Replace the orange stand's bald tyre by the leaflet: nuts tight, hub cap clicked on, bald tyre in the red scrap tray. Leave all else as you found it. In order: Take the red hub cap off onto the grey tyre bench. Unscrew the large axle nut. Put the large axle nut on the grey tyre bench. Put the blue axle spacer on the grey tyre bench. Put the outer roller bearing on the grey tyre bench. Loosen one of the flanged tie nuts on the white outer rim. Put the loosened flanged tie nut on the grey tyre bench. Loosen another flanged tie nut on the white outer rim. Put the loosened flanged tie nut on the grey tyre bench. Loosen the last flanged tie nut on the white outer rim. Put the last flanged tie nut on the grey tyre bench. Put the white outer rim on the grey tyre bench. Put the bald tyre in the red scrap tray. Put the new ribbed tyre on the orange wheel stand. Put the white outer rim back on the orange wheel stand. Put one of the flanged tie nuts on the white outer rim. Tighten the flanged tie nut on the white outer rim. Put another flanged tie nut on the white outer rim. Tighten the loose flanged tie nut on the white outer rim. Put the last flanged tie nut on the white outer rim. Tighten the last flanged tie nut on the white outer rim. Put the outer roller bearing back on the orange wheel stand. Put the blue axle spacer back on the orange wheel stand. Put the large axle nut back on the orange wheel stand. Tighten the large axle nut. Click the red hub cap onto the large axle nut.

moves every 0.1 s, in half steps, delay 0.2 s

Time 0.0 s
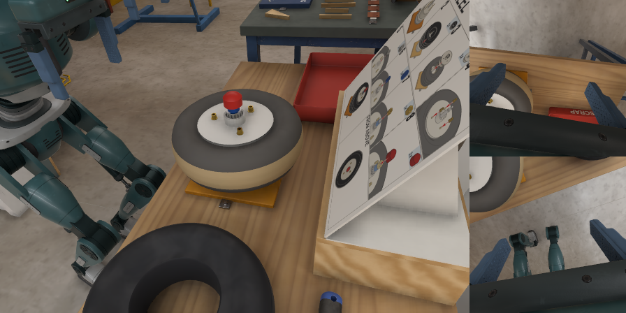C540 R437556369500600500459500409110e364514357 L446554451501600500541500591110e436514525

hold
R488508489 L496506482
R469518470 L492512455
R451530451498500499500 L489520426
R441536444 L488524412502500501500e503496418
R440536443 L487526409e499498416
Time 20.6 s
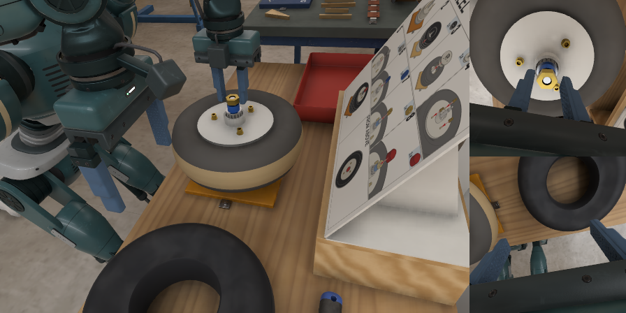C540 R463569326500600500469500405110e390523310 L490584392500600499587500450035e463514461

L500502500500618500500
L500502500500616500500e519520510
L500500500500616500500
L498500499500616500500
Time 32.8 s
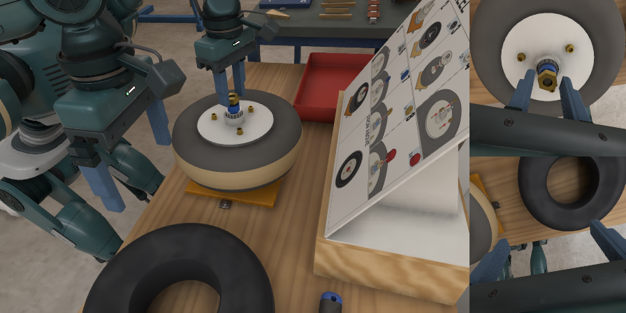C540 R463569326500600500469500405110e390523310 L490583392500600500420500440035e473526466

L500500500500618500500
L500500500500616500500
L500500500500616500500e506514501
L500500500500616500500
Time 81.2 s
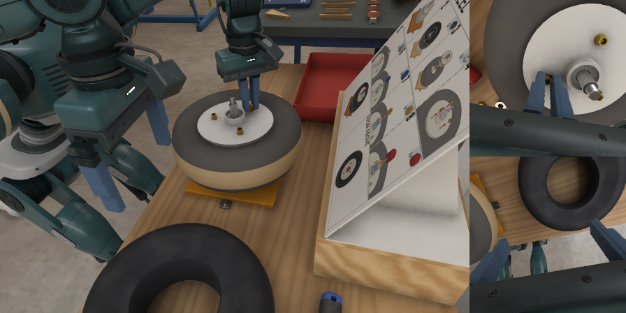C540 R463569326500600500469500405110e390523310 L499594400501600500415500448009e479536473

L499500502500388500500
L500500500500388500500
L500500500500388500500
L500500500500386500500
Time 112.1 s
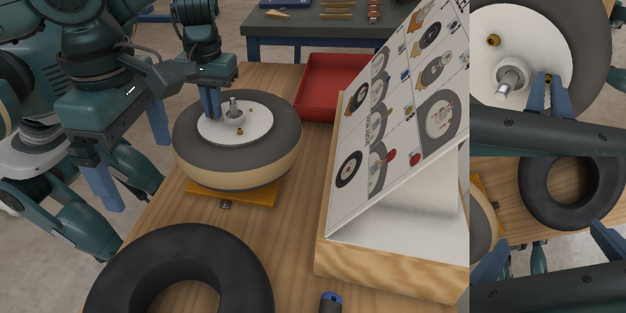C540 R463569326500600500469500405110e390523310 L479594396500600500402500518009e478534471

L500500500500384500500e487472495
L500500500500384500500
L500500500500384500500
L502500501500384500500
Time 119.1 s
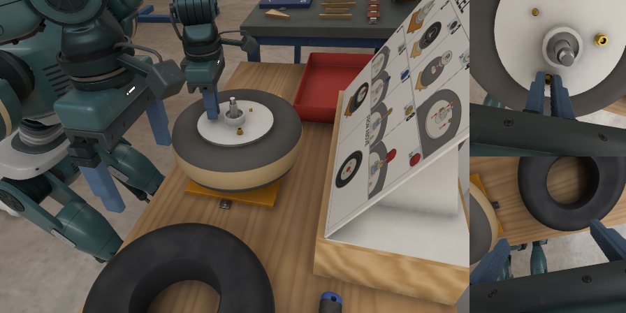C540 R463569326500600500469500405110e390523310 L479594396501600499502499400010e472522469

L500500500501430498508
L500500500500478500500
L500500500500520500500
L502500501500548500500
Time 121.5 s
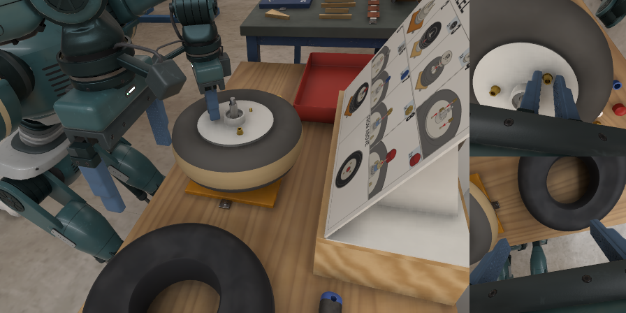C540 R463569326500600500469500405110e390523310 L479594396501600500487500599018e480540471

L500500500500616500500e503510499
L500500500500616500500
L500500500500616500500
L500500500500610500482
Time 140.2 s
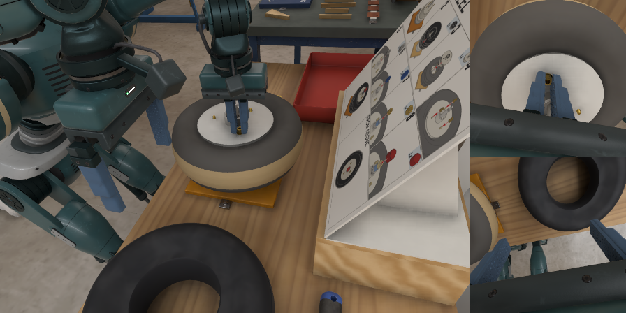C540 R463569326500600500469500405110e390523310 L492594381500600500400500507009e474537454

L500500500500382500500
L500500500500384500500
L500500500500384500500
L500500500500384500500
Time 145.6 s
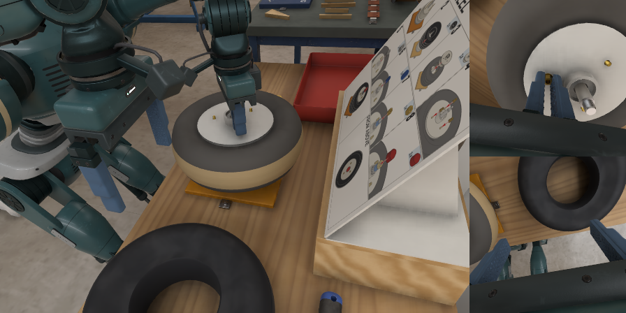C540 R463569326500600500469500405110e390523310 L493594381501600500457501590010e475540455

L500500500500384500500
L500500500500382500500
L500500500500384500500
L500500500500384500500e492480498
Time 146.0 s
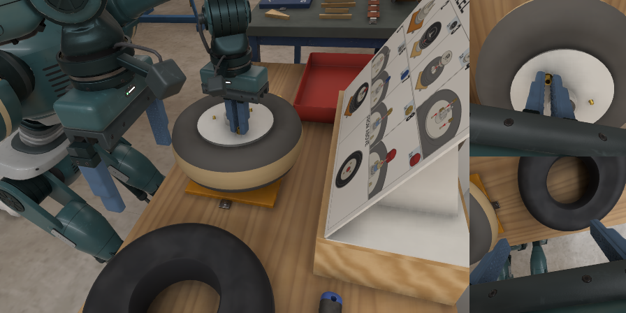C540 R463569326500600500469500405110e390523310 L492594381501600500404501529010e474537454

L500500500500384500500
L500500500500382500500
L500500500500384500500
L500500500500384500500
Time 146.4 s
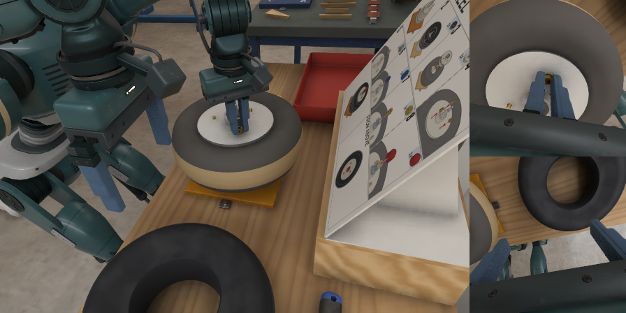C540 R463569326500600500469500405110e390523310 L492594381501600500415500448010e473534454

L500500500500384500500
L502500501500384500500
L502500501500384500500e485478494
L502500501500382500500
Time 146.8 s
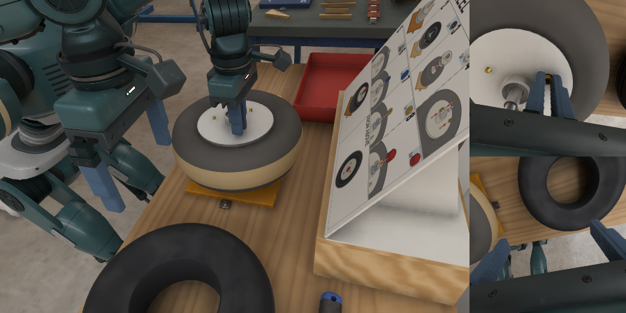C540 R463569326500600500469500405110e390523310 L492594381500600500471500404010e471532453

L502500501500382500500
L500500500500384500500
L500500500500392500510
L500500500500430500508
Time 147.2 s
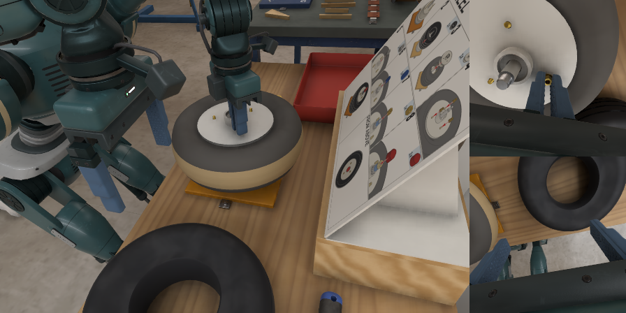C540 R463569326500600500469500405110e390523310 L492594381500600500552500415009e468527452

L500500500500478500500
L500500500500520500500
L500500500500548500500
L500500500500578500500
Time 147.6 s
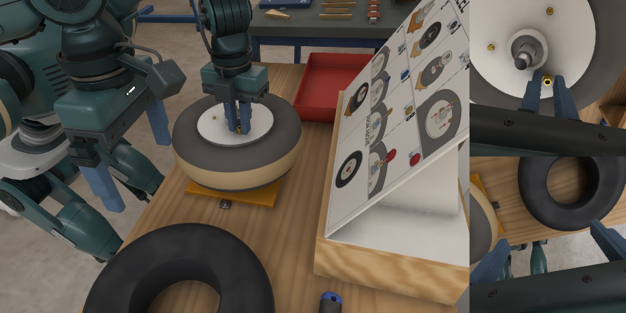C540 R463569326500600500469500405110e390523310 L492594381500600500586499449017e467526451

L500500500500602500500
L500500500500614500500
L500500500500616500500e509514505
L500500500500616500500
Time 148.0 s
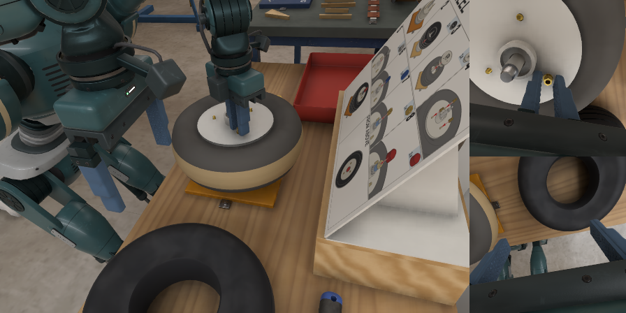C540 R463569326500600500469500405110e390523310 L492594381500600500542500409017e470529452

L500500500500616500500
L500500500500618500500
L500500500500616500500
L500500500500616500500
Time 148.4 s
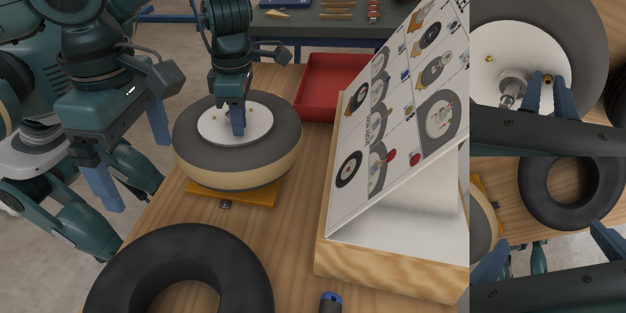C540 R463569326500600500469500405110e390523310 L492594381500600500461500408017e472533453

L500500500498616499500
L500500500498616499500
L500500500500616500500e505510503
L500500500500616500500
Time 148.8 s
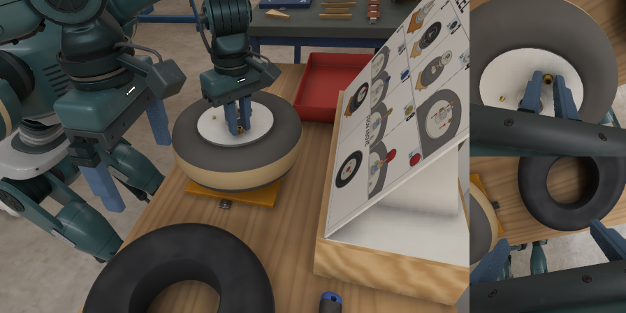C540 R463569326500600500469500405110e390523310 L493594381500600500405500467017e474536454

L500500500500616500500
L500502500500616500500
L500500500500618500500
L500500500500618500500
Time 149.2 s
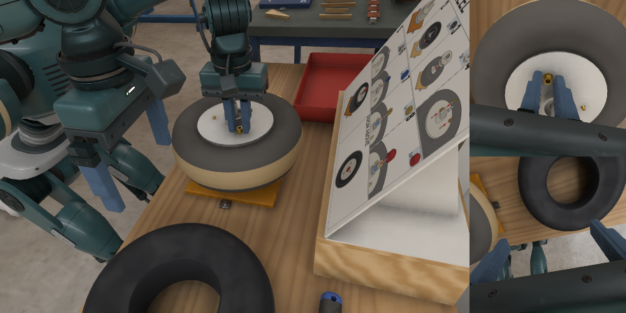C540 R463569326500600500469500405110e390523310 L493594381500600500412500548017e475539455

L500500500500616500500
L500500500500616500500e501506498
L498500499500616500500
L500500500500616500500
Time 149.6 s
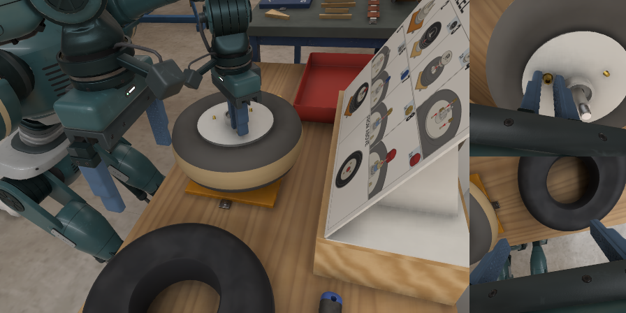C540 R463569326500600500469500405110e390523310 L493594381500600500467500594017e476541455

L500502500500616500500
L500500500500616500500
L500500500500610500483
L500500500500572500500
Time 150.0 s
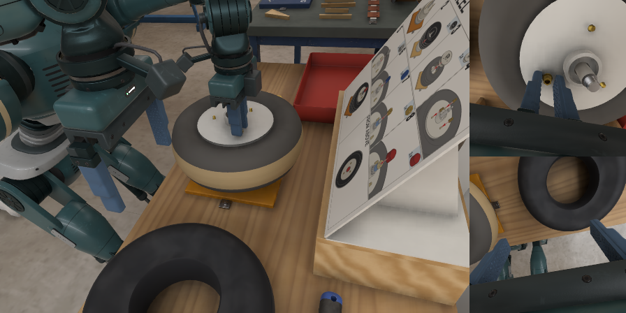C540 R463569326500600500469500405110e390523310 L493594381500600500556500583017e476544455

L500500500500528500500
hold
hold
hold
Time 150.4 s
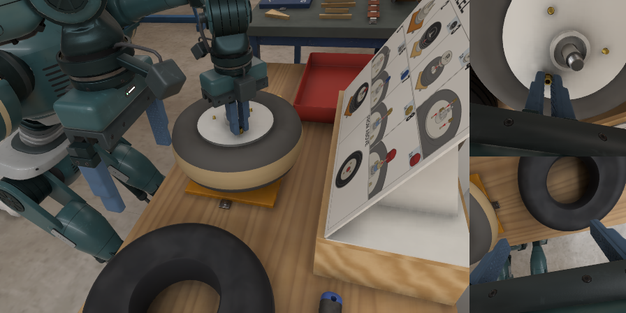C540 R463569326500600500469500405110e390523310 L493594381500600500585500552010e477545455

hold
L500500500501478498500
L500500500500454500500
L500500500500424500500
L500500500500402500500e496482500
L500500500500390500500
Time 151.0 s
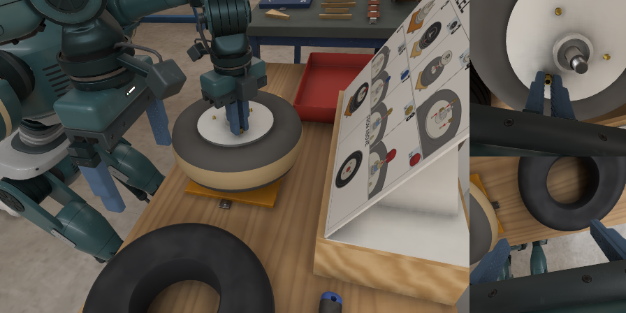C540 R463569326500600500469500405110e390523310 L493594381500600500572500569010e476544454

L500500500500388500500
L500500500500386500500
L500500500500386500500
L500500500500388500500
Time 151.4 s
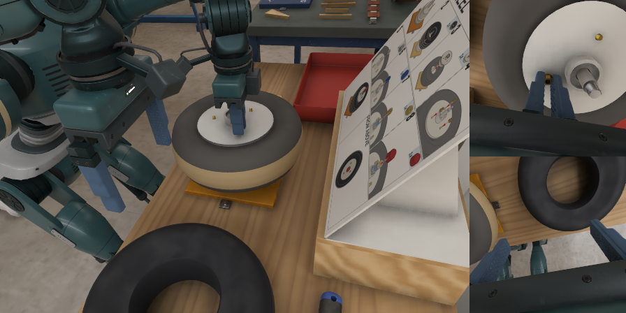C540 R463569326500600500469500405110e390523310 L492594381500600500512500599010e476542455

L500500500500388500500
L500500500500386500500
L500500500500388500500
L500500500500388500500
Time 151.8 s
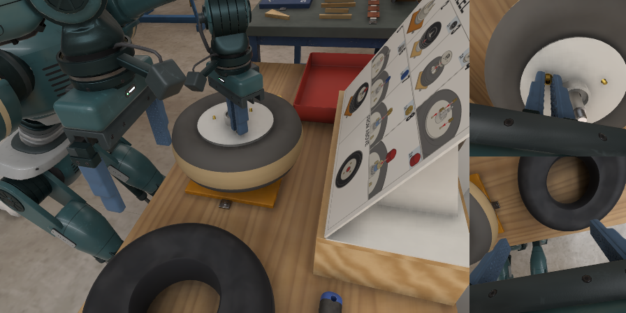C540 R463569326500600500469500405110e390523310 L492594381500600500429500570010e475539454

L500500500500388500500
L500500500500386500500e492480498
L500500500500386500500
L500500500500386500500
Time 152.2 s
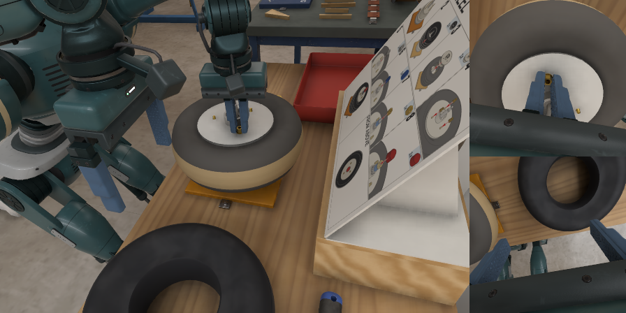C540 R463569326500600500469500405110e390523310 L492594381501600500400501507010e474537454

L500500500500388500500
L500500500500388500500
L500500500500388500500
L500500500500386500500
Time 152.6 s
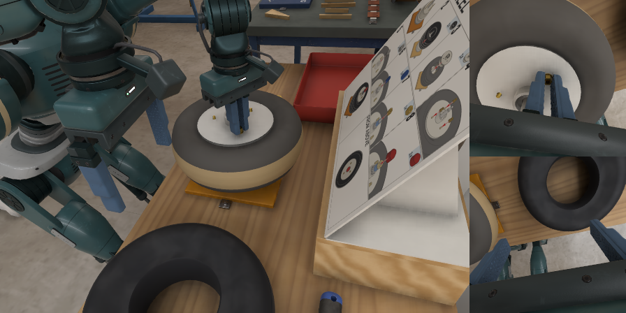C540 R463569326500600500469500405110e390523310 L492594381501600500433500426010e472533453

L500500500500386500500e487480495
L500500500500386500500
L500500500500388500500
L502500501500388500500
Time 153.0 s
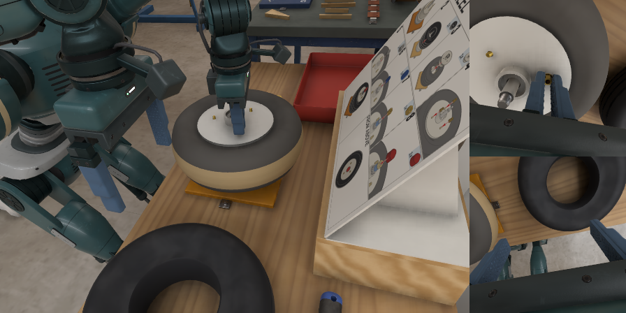C540 R463569326500600500469500405110e390523310 L492594381501600500508500400010e470529452

L502500501500394500510
L502500501500432500508
L500500500500478500500
L500500500500520500500
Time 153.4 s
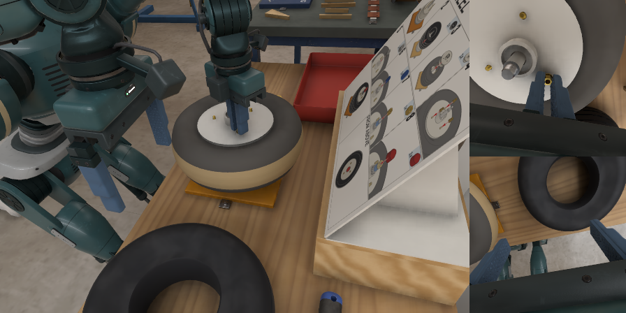C540 R463569326500600500469500405110e390523310 L492594381500600500570500429010e468527451

L500500500500550500500
L500500500500580500500
L500500500500602500500
L500500500500612500500e509512505
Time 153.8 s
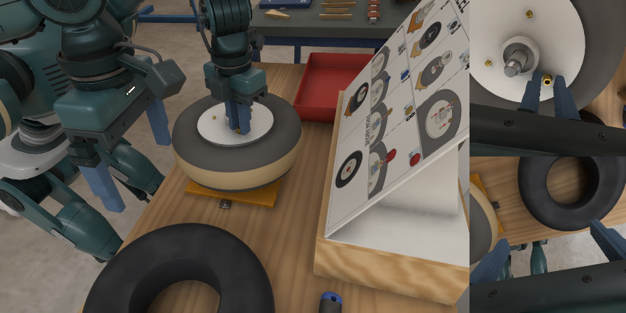C540 R463569326500600500469500405110e390523310 L492594381500600500566500425018e468527452

L500502500500616500500
L500500500500618500500
L500500500500616500500
L500500500500616500500
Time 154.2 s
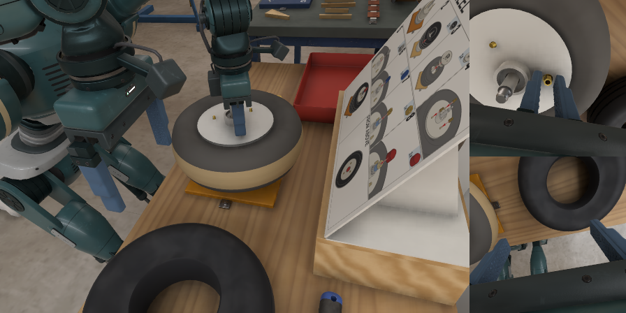C540 R463569326500600500469500405110e390523310 L493594381500600500495500400018e470530453

L500500500500616500500
L500500500500616500500
L500500500500616500500
L500500500500618500500
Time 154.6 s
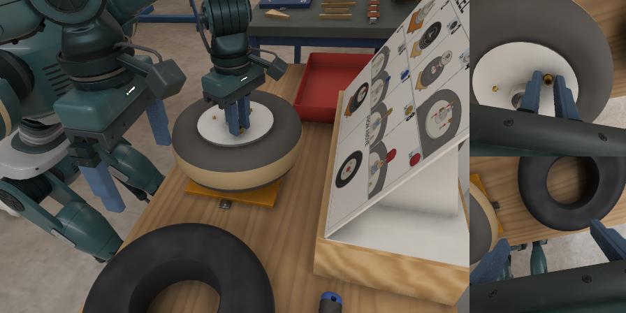C540 R463569326500600500469500405110e390523310 L492594381500600500423500437018e473534454

L500500500500616500500e504508502
L500500500500616500500
L500500500500616500500
L500500500500618500500
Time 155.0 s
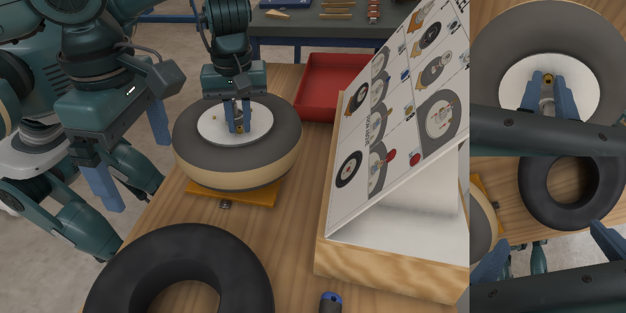C540 R463569326500600500469500405110e390523310 L493594381501600500401500515018e474537454

L500500500500616500500
L500500500500616500500
L500500500500616500500
L500502500500618500500
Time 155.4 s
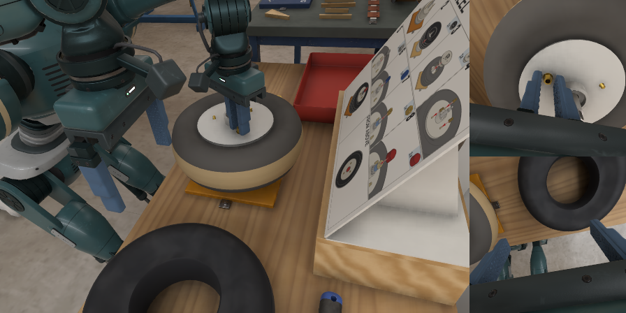C540 R463569326500600500469500405110e390523310 L493594381501600500445500583018e475540455

L500500500500616500500
L498500499500616500500e501504498
L500500500500616500500
L500500500500616500500
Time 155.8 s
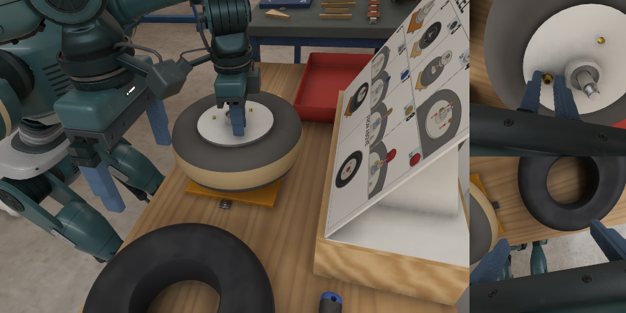C540 R463569326500600500469500405110e390523310 L493594381500600500535500594018e476543455

L500500500500610500482
L500500500501570498500
L500500500501528498500
L500500500500506500500
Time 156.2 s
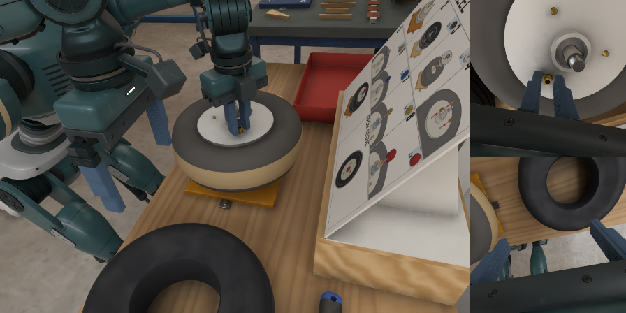C540 R463569326500600500469500405110e390523310 L493594381500600500588500548013e477545455

hold
hold
L500500500500466500500
L500500500500432500500
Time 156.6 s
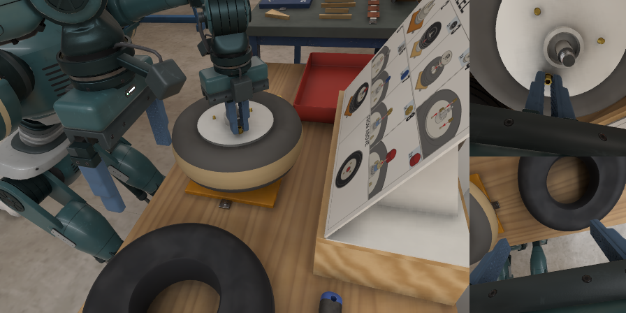C540 R463569326500600500469500405110e390523310 L493594381500600500593500536010e477545455

L500500500500404500500
L500500500500392500500
L500500500500386500500e496484500
L500498500500384500500
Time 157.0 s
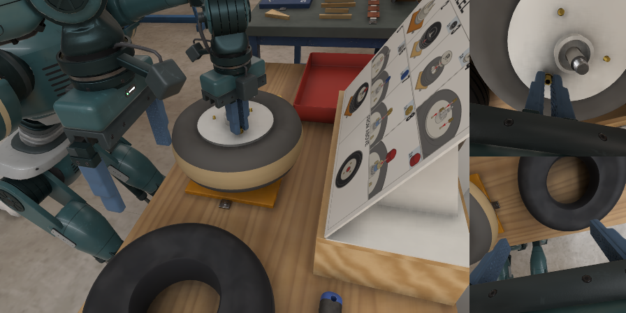C540 R463569326500600500469500405110e390523310 L493594381501600500571500571010e476544455

L500498500500384500500
L500498500500384500500
L500498500500384500500
L500498500500382500500
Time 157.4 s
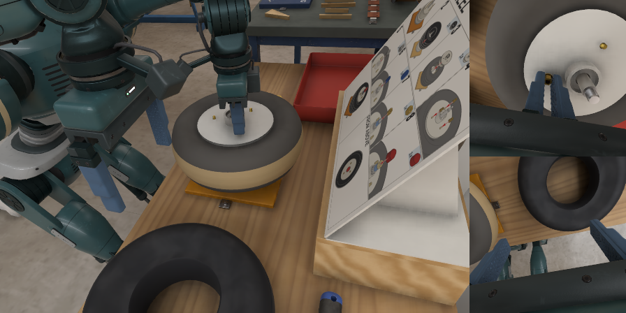C540 R463569326500600500469500405110e390523310 L492594381501600500496500600010e476541455

L500498500500384500500
L500498500500384500500
L500498500500384500500e491480500
L500498500500384500500
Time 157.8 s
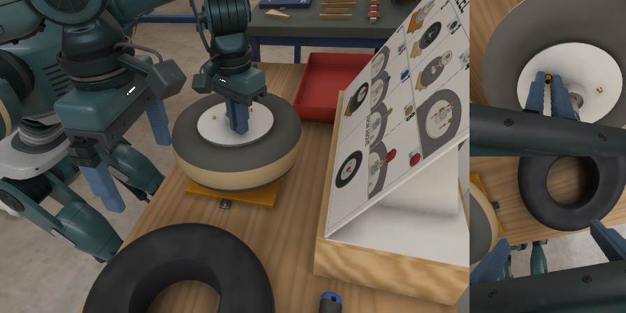C540 R463569326500600500469500405110e390523310 L492594381501600500423500564010e475539454

L500498500500384500500
L500496500500384500500
L500496500500382500500
L500496500500382500500
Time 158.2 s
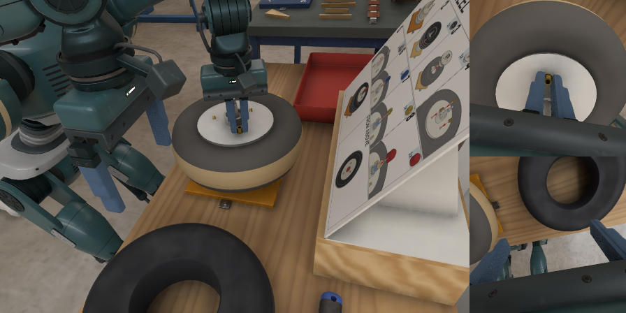C540 R463569326500600500469500405110e390523310 L492594381500600500401500486010e473536454

L500496500500384500500
L500496500500384500500
L500496500500384500500
L500496500500384500500e487476495
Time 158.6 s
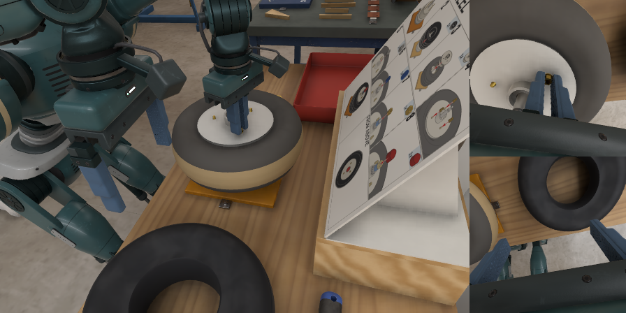C540 R463569326500600500469500405110e390523310 L492594381500600500453500412010e472533453

L500496500500384500500
L500496500500384500500
L500494500500382500500
L500494500500382500500
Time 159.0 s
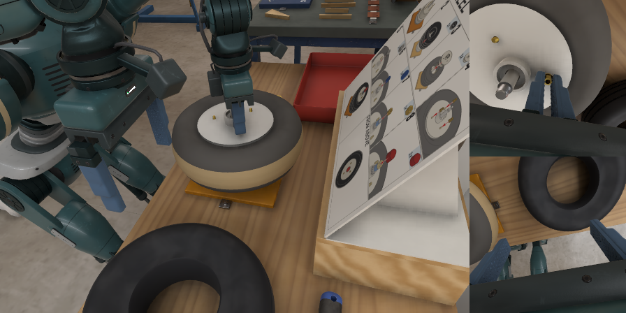C540 R463569326500600500469500405110e390523310 L492594381500600500524500403010e470529452

L502494501500384500500
L502494501501392498500
L502494501501430498500
L502494501500472500500
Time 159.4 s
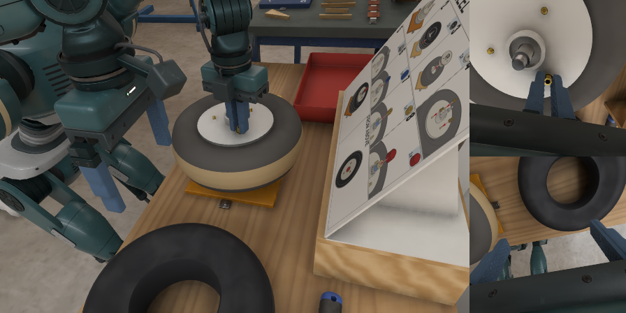C540 R463569326500600500469500405110e390523310 L492593381500600500592500462010e466525451

hold
hold
hold
hold
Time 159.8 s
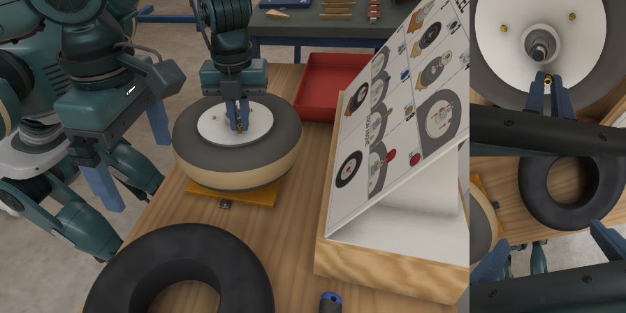C540 R463569326500600500469500405110e390523310 L493593381500600500598499483010e466524450

L497502501
hold
hold
hold
L500478500500502500500
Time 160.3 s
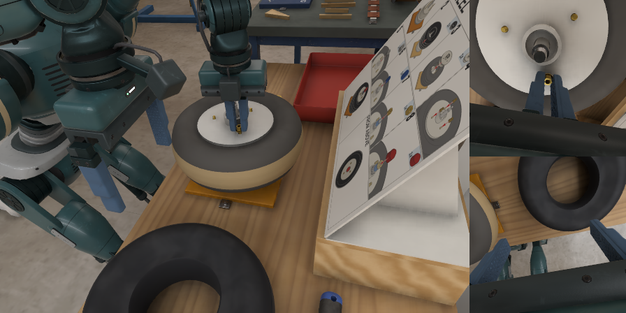C540 R463569326500600500469500405110e390523310 L492593381500600500598500482010e466524450

L499454502500506500500
L499434502500510500500
L497432505500514500500
L496436529500518500500
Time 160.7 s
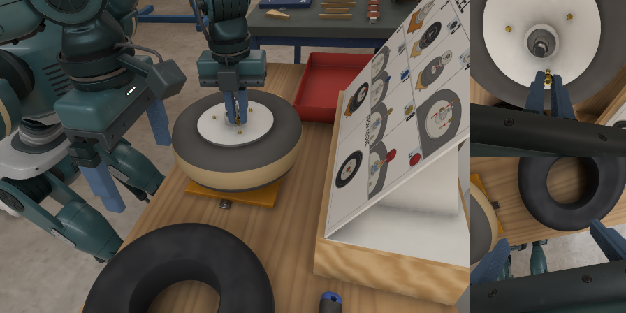C540 R463569326500600500469500405110e390523310 L492585382500600500598500478010e464521451

L492452562500520500500
L492484591500522500500e504460590
L490516604502522501500
L488532609502522501500
